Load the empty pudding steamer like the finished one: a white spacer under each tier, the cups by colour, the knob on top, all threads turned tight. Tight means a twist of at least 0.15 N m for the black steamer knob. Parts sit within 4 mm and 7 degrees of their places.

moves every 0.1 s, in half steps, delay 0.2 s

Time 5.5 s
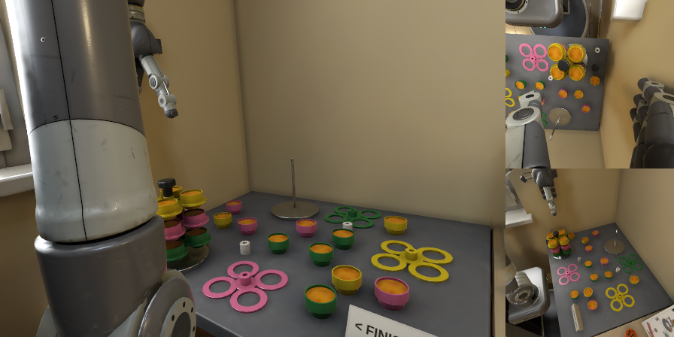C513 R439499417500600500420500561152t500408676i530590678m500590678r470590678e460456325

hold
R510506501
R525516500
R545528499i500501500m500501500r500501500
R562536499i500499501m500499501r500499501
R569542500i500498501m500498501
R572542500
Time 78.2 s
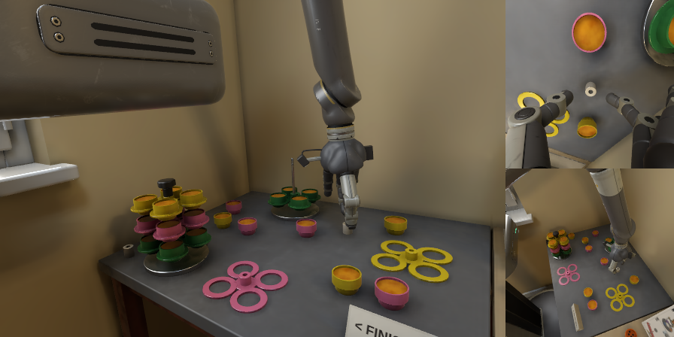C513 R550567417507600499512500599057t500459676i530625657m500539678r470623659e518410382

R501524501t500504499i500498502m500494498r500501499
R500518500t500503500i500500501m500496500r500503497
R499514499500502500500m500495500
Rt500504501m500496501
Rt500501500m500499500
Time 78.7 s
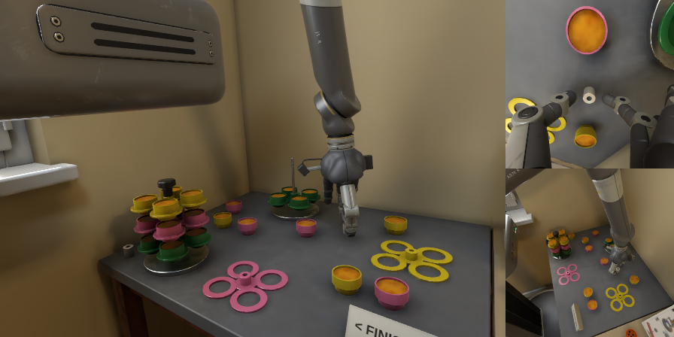C513 R550573417507600499512500599042t500465675i530624657m500530677r470621660e519415384

R500500500t500504499i500499500m500494498r500502498
Rt500503500i500501499m500499500r500504497
Rt500503499i500501499m500495499r500503497
Rt500506500i500504496m500497501r500504496
Rt500510500r500502498
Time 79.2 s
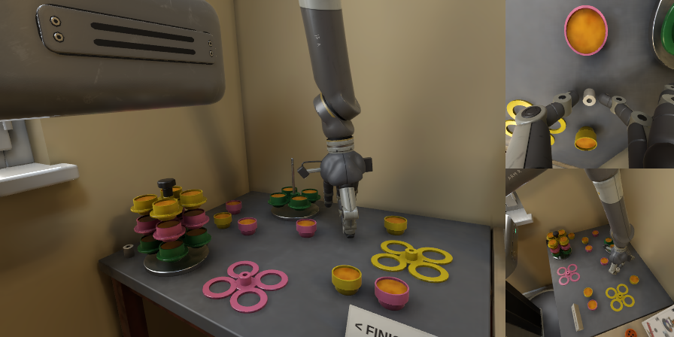C513 R550574417507600499513500599031t500470675i530621661m500525677r470621660e519415385

Rm500497501
Rt500504500m500495500
Rm500498500
Rt500503499i500503497m500493498r500498502
Rt500508497i500499500m500488495r500493506
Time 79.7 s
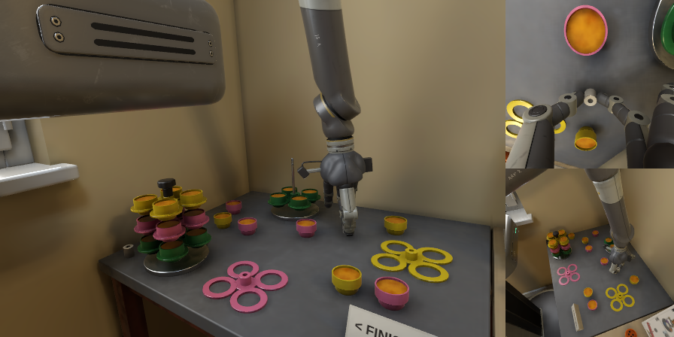C513 R550574417507600499513500599019t500479676i530620661m500521678r470625657e519415385

R500496500t500511496i500496504m500483493r500493506
R499480501i500494504m500485494r500492506
R497458503500498500500t500511496i500495504m500484494r500492506
R493430510500492500500i500493505r500492506
R489410514500488500500i500492505r500492505
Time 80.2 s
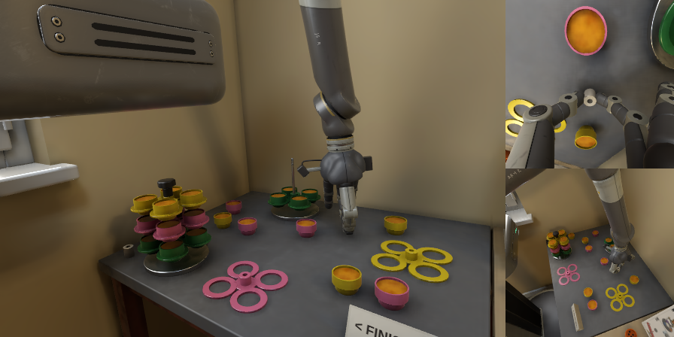C513 R550572418507600499513500599015t500480675i530614666m500519677r470618663e518414384

R486400520500484500500i500495503r500492505
R483396526500482500500i500497502r500492505
R479396530499480501500i500496502r500492505
R474402539497478500500r500492504
R465418553499478499500
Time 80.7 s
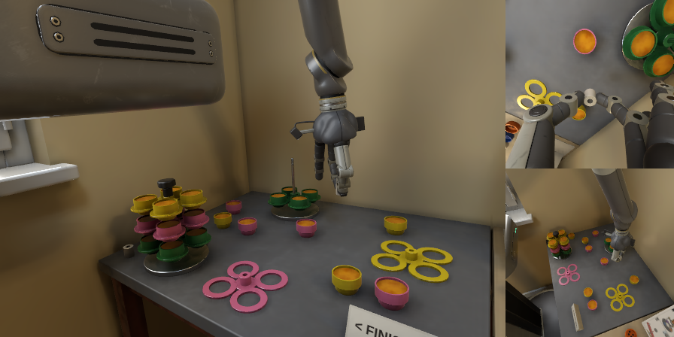C513 R547548422507600501501499600015t500480675i530606671m500519677r470606671e512396377

R453436569500480500500i500497502r500496502
R446464581499480501500i500496502r500496502
R442488589499480501500
R443500587500484500500i500499500
R446504579500486500500i500499500r500499500
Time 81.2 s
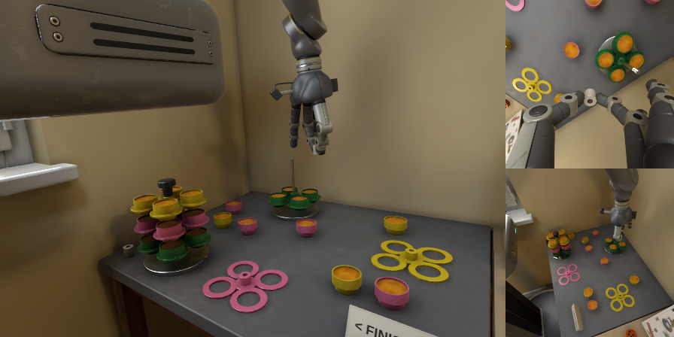C513 R536528438507600502480500598015t500480675i530600674m500519678r470597676e502388375

R460514556500490500500
R478522534i500497501
R492516514503498500500
hold
hold
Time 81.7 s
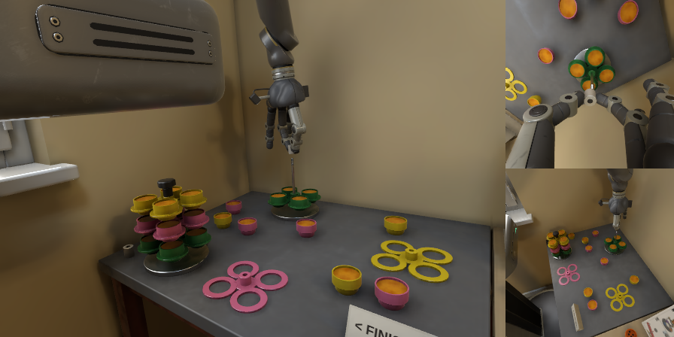C513 R523531456507600501470501595015t500480675i530597675m500519678r470594676e498395385

hold
R503504500
R504508499
R501512499
R500516500
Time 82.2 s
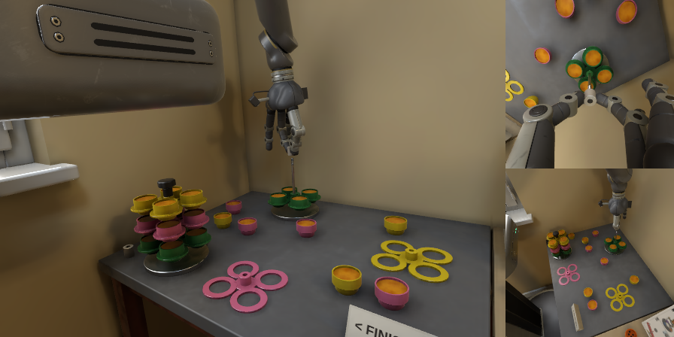C513 R523532457507600503469500595015t500480675i530595676m500519678r470594676e498396385

R500522500
R501528499
R501526499
R500520500
R500512500
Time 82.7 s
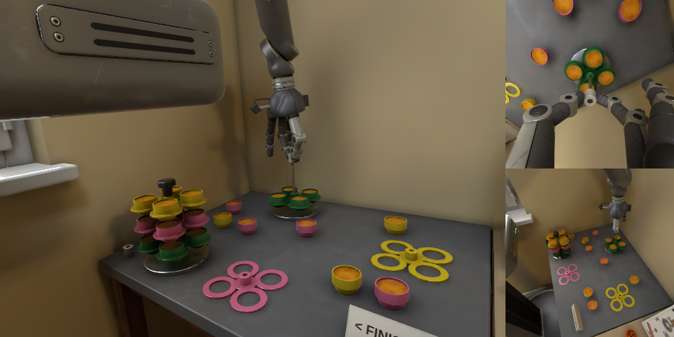C513 R524538457507600502469500595015t500480675i530595676m500519678r470594676e499400388

hold
hold
hold
hold
hold
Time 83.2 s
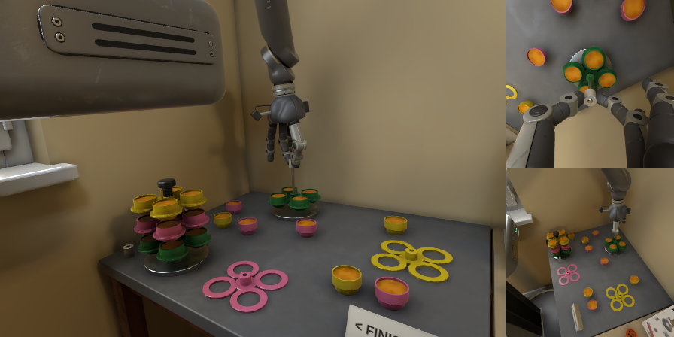C513 R524540457507600502469500595015t500480675i530595676m500519678r470594676e499401388

R500514500
R500532500
R500550500
R500558500
R500558500
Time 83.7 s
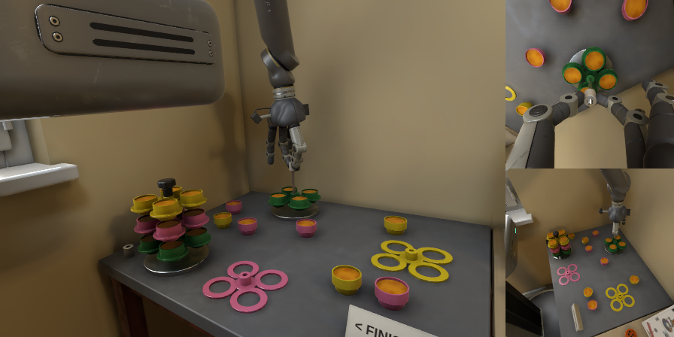C513 R524545457507600503469500595015t500480675i530595676m500519678r470594676e500405391

R500552500
R500540500
R500526500
R500512500
hold
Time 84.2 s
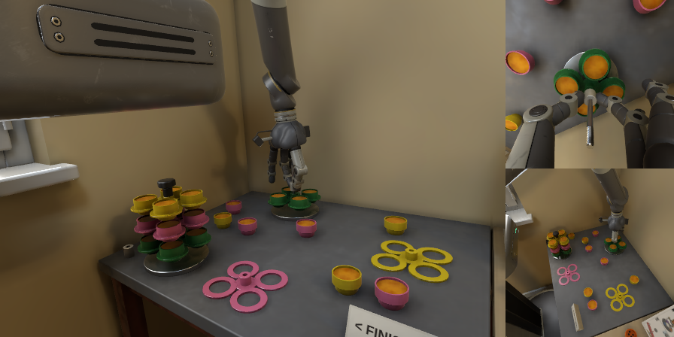C513 R524559457507600502469500595015t500480675i530595676m500519678r470594676e501414395

hold
Rt500508497m500488496
Rt500503499m500496499
Rt500499500m500501500
Rt500498500m500502500
Rt500497500m500503500
Rt500496500m500504500
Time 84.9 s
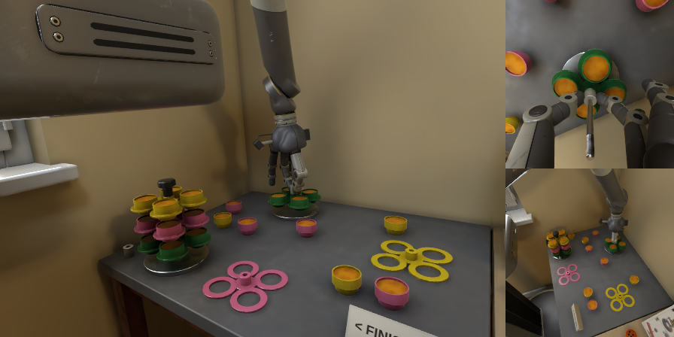C513 R524559457507600503469500595017t500480675i530595676m500520678r470594676e501414395

Rt500494500i500514492m500505500r500514493
Ri500517491r500520489
Ri500517490r500522486
Ri500515490r500516489
R500496497t500499500i500513490r500511491
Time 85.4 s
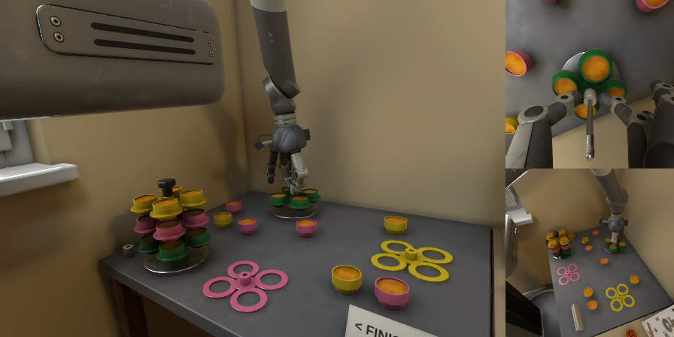C513 R524560457507600503469500595029t500473675i530609669m500526678r470609669e501414395

R499482499r500507494
R496464499500502500500i500505495
R483442495499512499500r500505496
R467428491500524497500
R445432482501534496500
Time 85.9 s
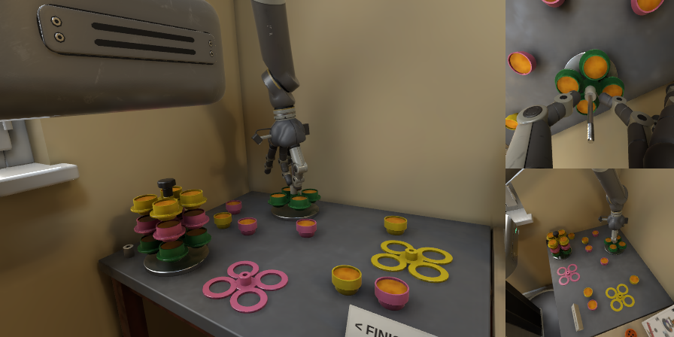C513 R523554456507600503471500596031t500472675i530623658m500526678r470620661e501411394

R425446474499540496500r500501499
R416462466499542496500i500501500
R416478455499542496500
R434496436497544494500
R454510421497546494500
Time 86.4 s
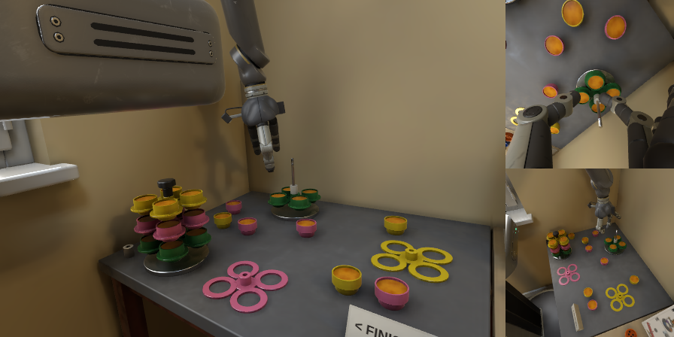C513 R505539449511599500506499600031t500472675i530626656m500526678r470625657e483394390

R473524413499546496500
R486532408496546496500
R490534407496548496500
R489534405496548496500
R490532404496548496500
